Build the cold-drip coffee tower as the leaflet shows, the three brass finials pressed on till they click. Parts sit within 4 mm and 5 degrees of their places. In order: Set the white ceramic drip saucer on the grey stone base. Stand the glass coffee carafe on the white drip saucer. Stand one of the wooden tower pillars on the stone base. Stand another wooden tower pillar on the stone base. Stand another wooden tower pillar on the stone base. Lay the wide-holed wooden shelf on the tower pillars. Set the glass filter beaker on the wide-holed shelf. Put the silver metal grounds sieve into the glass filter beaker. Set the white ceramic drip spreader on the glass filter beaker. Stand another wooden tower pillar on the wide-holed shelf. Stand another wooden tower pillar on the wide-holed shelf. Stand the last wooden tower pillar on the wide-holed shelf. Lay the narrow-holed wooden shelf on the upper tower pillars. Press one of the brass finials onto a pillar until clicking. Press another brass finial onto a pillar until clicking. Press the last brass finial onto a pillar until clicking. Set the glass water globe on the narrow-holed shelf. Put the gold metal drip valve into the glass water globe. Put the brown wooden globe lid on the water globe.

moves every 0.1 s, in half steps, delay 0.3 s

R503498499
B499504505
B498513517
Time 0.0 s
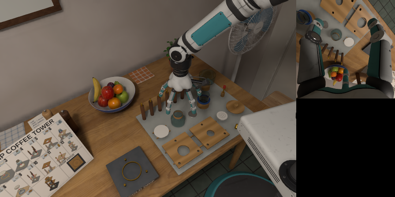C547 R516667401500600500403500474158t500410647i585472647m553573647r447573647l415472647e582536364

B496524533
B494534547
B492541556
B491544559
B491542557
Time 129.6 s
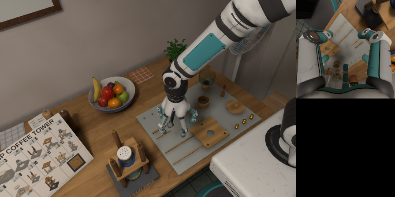C547 R510671372500600500464500593110t500436647i560481647m537551647r463551647l440481646e567529338

R567560542500490500500t500490500i511496500m507509500r493509500l489496500
R565560543503492500500t500491500i511497500m506509500r493509500l489496500
R564560541503492500500t500488500i511497500m506509500r494509500l489497500
R565560540502492499500t500491499i510497498m506508498r494508498l490497498
R565560540502492499500t500492498
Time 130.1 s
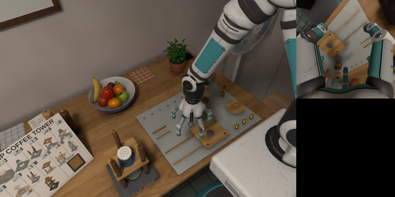C547 R527688383500600499456501590146t500419647i577475647m548566647r452566647l423475647e561534350

R565560540500492500500
R562562540500492500500t500498499
R558564538
R545558528503498500500t500501500
R528548516503498500500
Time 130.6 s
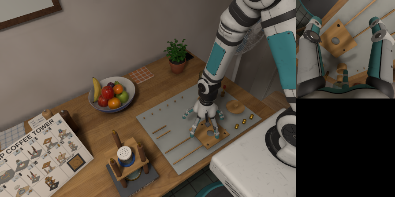C547 R546707396500600499448501586158t500406645i589471645m555575645r445575645l412471645e560546373

R514532504
hold
R501500502
hold
hold
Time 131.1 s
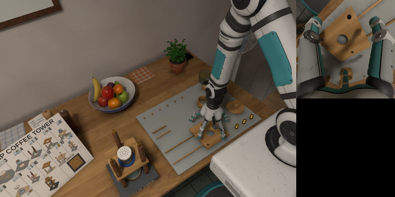C547 R552718400500600500447500585158t500407645i589471645m555575645r445575645l411471645e560555384

hold
hold
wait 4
R502516499
R502534499
R502546499
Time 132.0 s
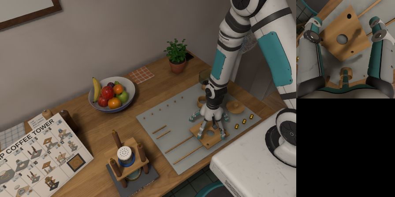C547 R552718400500600500447500585158t500407645i589471645m555575645r445575645l411471645e560555384

R502548499
R503542498
R502528499
R502514499
hold
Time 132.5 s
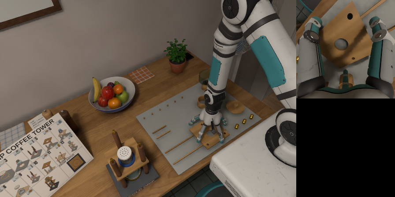C547 R552728400500600500447500585158t500407645i589471645m555575645r445575645l411471645e557563390

hold
Rt500503501i498501501m499499501r502498501l501500501
Rt500506502i495502502m497496502r504496502l504501502
Rt500509502i492503502m495493502r505493502l508503502
Rt500510501i490503501m493491501r506492501l510503501
Rt500501500i489503500m493491500r506491500l510503500
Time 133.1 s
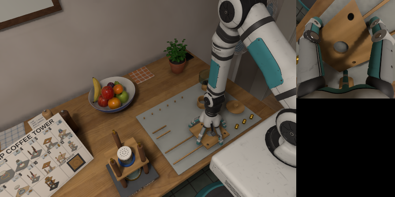C547 R552731400500600500447500585158t500410646i587472646m554574646r447574646l412471645e556567392

Rt500498500i499500500m500499500r500499500l501500500
Rt500506503i493502503m497493503r503494503l507503503
Rt500514504i485505505m493488505r507489504l516505505
Rt500518504i479506505m489482505r511483504l522507505
Rr510484504l521506504
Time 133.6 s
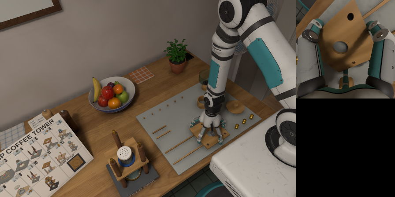C547 R552731400500600500447500585156t500411646i581474646m549569646r451568646l419473646e556567392

Rm491483504r509484504l521505504
Rt500515504m492483503r507484503
Rm493483503l521504504
R502496499
R497480497
R489456493t500516504i480504504m494483503r505484503l521504504
R470434485
R453420476
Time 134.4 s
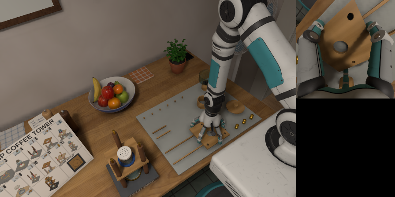C547 R552730400500600500447500585151t500413647i579474647m547567648r453566648l421474647e556567392

R439416469
R434416468i479504504m495483503r504484503
R433416467
R433416467
R433416467t500517504m496483503l522504504
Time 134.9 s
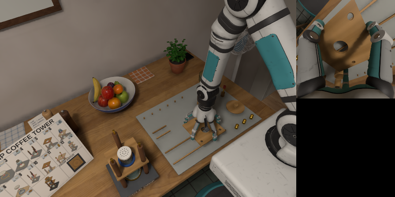C547 R540712394500600501447500585151t500412647i579474647m547567648r453566648l421474647e554551377

R431416468
R431416468m497483503r503485503
R431416468
R433416467
R431414468
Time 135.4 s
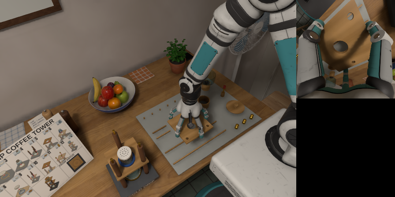C547 R522689385500600501447499585151t500412647i579474648m548566648r453566648l421474647e557537355

R431416468i478505504m498484503r502485502l523503504
R431418468
R426426465
R420438461
R411464459i478504504m498484502r501486502
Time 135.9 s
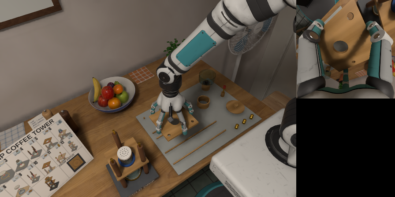C547 R503667377500600501447500585151t500412647i579474648m548566648r453566648l421474647e563531341

R404486454
R400502452
R401506453t500518504m499485502r500486502l524503504
R404508454
R408506456
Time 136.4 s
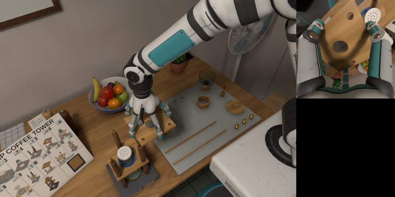C547 R478656365500600501447500585151t500412647i579474648m548566648r453566648l421473647e557532337

R426504462
R448502473i477504504m500485502r499487502
R474500487
R493498495
hold
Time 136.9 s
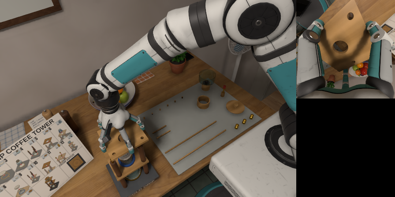C547 R454659354501600500447500585151t500412647i579474648m548566648r452566648l421473647e540541336

hold
R503508500
R503518503
R502522503
R503518500i477503503m500486502l525502504
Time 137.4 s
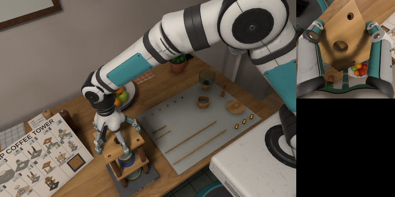C547 R452660353500600500447500585151t500412647i579474648m548566648r452566648l421473647e537543335

hold
R503500498
hold
hold
R503508500
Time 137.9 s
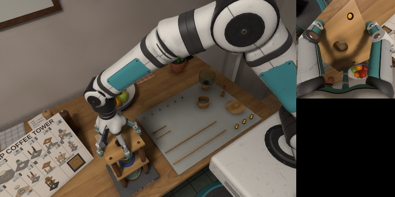C547 R452664353500600500447500585152t500412647i579474647m548566648r452566648l421473647e535545336

R503516500t500519504i477502504r499488501
R504520499
R504518499t500514504i483502504m498492502r501492502l518502504
Rt500505502i494501502m500497501r500497501l506500502
Rt500499500i500501500m501500500r500500501l499500500
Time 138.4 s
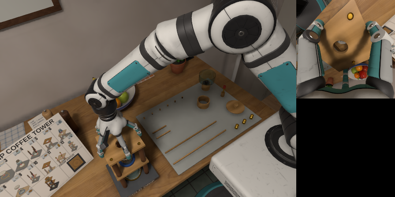C547 R452667353500600500447500585151t500412647i579473647m548566648r452566648l421473647e534545336

Ri501500500m501500500r499500500
Rm501500500r499500500
Rt500500501i500499500m501500500r499500500l500499500
Rt500498500i502499500m502502500r498502500l498499500
Rt500496499i506498499m505505499r495506499l494498499
Rm505505498r496506498
Rt500499499
Ri501500499
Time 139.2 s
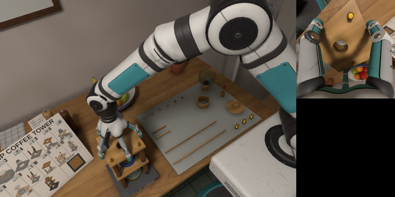C547 R452669353500600500447500585158t500409646i582473647m550569648r450568648l418472647e533546336

Rt500501500m500501499r499501499
Rt500501500
hold
R503496500t500504502i499501501m500500501r501498501l504502501
R506480501t500507501i496502501m498497501r504495501l507503501
R512460503t500510501i492503501m495494501r506492501l509504500
R536450510t500510500i490503501m494492501r506491500l510504500
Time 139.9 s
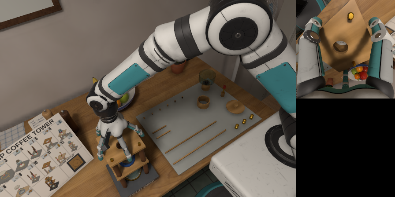C547 R452669353500600500447500585158t500407645i587471645m554574645r446574646l412471646e533546336

R563450521t500508500i490503500m494491500r506492500l510503500
R586460531500504500500t500508500i490503500m494491500r506492500l510503500
R597472535t500506500i490503500m494491500r506492500l510503500
R601484537499506498500t500505500i490503500m494492500r507491500l510504500
R603494536499508498500t500506500i489503500m493491500r507491500l511504500
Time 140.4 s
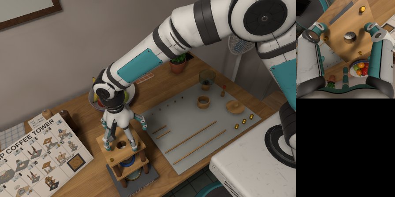C547 R464658357499600500448500585137t500423647i573476647m546562647r455561647l429477647e546537336

R603506536502508499500t500507500i489504500m493491500r507491500l511504500
R603516536502506499500t500508500i489504500m493491500r507491500l511503500
R599530534502506499500t500508500i489504500m493491500r507490500l511503500
R593544533502506499500t500509500i489504500m493491500r507490500l511503500
R590550533500508497500t500509500i489503500m493490500r507490500l511504500
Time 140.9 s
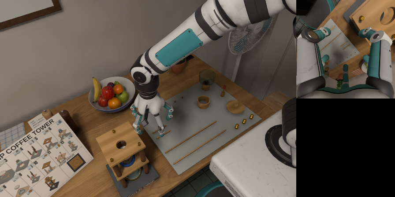C547 R488657366499600500453500588111t500432647i559481647m537551647r464549647l443482647e561531336

R590550533499508498500t500509500i489503500m493490500r507491500l511504500
R592550532500506500500t500509500i489503500m493490500r507491500l512504500
R592552532503506500500t500510500i489504500m493490500r507490500l512504500
R592552532502506499500t500510500i489504500m493491500r507490500l512504500
R590550533502508499500t500511500i488504500m493491500r507490500l511504500
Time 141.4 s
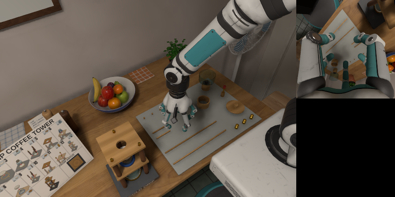C547 R515671376500600499459501591076t500447647i541486647m525535647r476534647l461487647e568529340

R590550533502508499500t500511500i488504500m493490500r503495500l506502500
R592552532500506500500t500511500i494502500m497495500r503495500l506502500
R592552532500506500500t500511500i495502500m497495500r503496500
R592550534502506499500t500511500
R590552533502508499500t500503499i495502498m496495498r503496498l504501498
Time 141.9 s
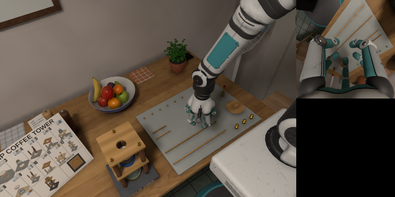C547 R537684384500600500465500594047t500462647i526491647m516523647r483523647l474492647e568531347

R590552533502508499500t500506497i490503495m493491495r506491495l509503495
R592552532502506499500t500503500i500499500m500500499r499500500l500499500
R593552533502506499500t500504499i498501499m499498499r502498499l502501499
R592552534502506499500t500506498i493502497m496495497r504494497l507502497
R590552533502506499500t500500501i503499501m502503502r498503501l497499501
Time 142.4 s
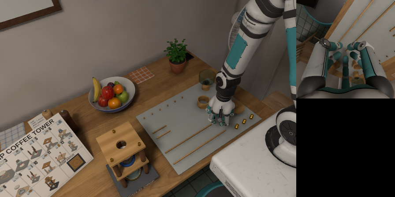C547 R561698393499600499471501596026t500474645i518494644m511515644r489515644l482494644e571537365

R587554532502506499500
R581556530
R557552521
R532544511
R512526506
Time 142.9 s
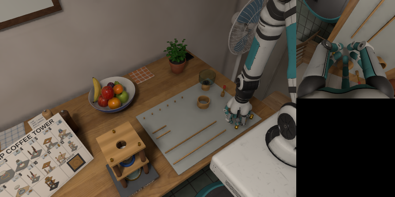C547 R587715403500600500476500597030t500476647i521493646m513518646r486518646l479493646e587551387

hold
hold
hold
hold
hold
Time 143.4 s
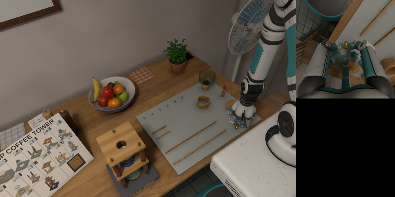C547 R591721404500600500476500597031t500476647i522493646m514519647r486519646l478493646e591557393

hold
R499500498
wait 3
R502518499
R502536499
R502538499
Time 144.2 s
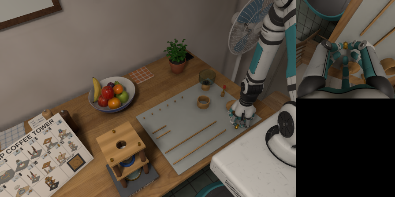C547 R591721404500600500476500597031t500476647i522493646m514519647r486519646l478493646e590557393

R500530500
R500516497
R500504497
hold
Rt500502500i499500501m499499500r501500501l501500501
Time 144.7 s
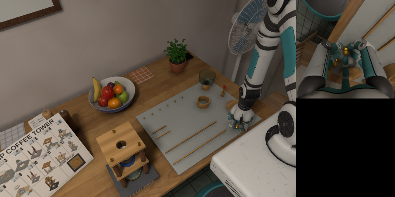C547 R591729405500600500476500597031t500476647i522493646m514519647r486519646l478493646e591564398

Rt500506500i496501501m497496500r502497501l504501501
Rr503496500
Rt500506500i494502500m497496500r503495500l506502500
Rt500506500i494502500m497496500r504495500l506502500
Rt500505500i494502500m497496500r503495500l506502500
Rt500506499i494502499m497495499r504495499l506502499
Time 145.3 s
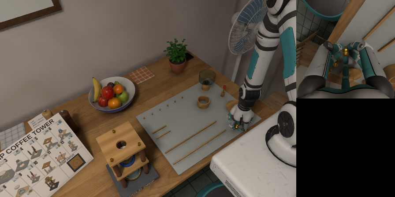C547 R591729404500600500476500597023t500481647i519493647m511516647r488517647l481494647e591565399

Rt500506499i493502499m497495499r504495499l506502499
Rt500501499i498501499m499498499r501498499l503501499
Rt500508495i487504492m492490493r508489492l513504492
Rt500516489i477508483m486481484r514480483l523508483
Rt500521486i471510477m482476478r518476478l529510477
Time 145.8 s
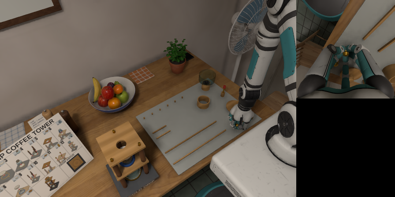C547 R591729404500600500476500597012t500487648i513496648m509512647r491512648l487496648e591565399

Ri472509478
Ri473509479l527509479
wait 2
R493480495
R484460490
R461446477
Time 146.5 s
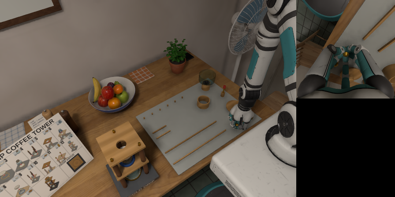C547 R591729404500600500476500597009t500489646i511496646m508511646r492511646l489497646e591565399

R440442466
R425442460
R421444458
R419446457
R419444460
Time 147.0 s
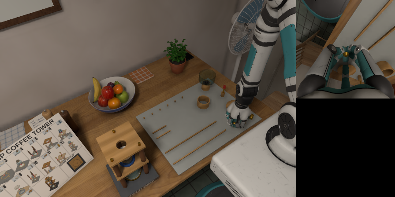C547 R583719400500600500476500597009t500489646i511496646m508511646r492511646l489497646e583555391

R419444460
R418444458
R416446459
R416446459498502501500
R419446457
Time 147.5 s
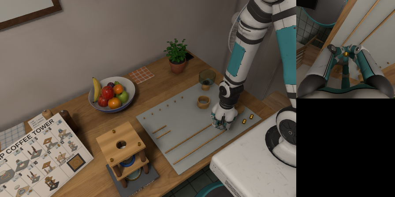C547 R561705389500600501476500597009t500489646i511497646m508511646r492511646l489497646e568542372

R421446456
R421446458
R419444460
R419444460
R418446458
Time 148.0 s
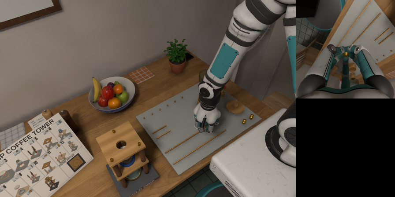C547 R536689376501600501477500597009t500489646i511497646m508511646r492511646l489497646e565532347

R418446458
R419446460
R419444460
R419444460
R419446460
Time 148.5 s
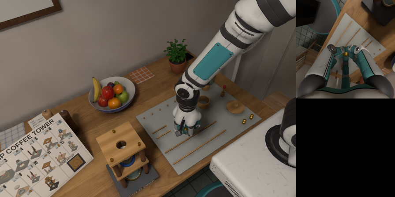C547 R516676366501600501477500597009t500489646i511497646m508511646r492511646l489497646e566529337

R419446460i473508479r518477479l526508480
R421446458
R419450457
R415462455
R411476456
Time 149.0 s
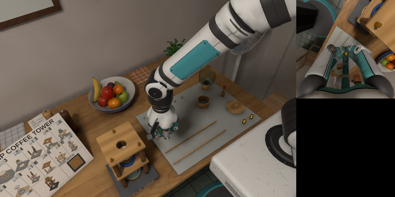C547 R494661355500600500477500597009t500489646i511497646m508511646r492511646l489497646e565529332

R410488454
R408496453
R408500453
R415500455
R433498464
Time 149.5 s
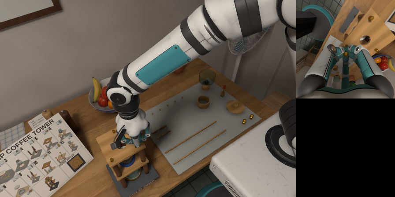C547 R470653342501600500477500597009t500489646i511496646m508511646r492511646l489497646e553533330

R453496473
R477496488
hold
hold
hold
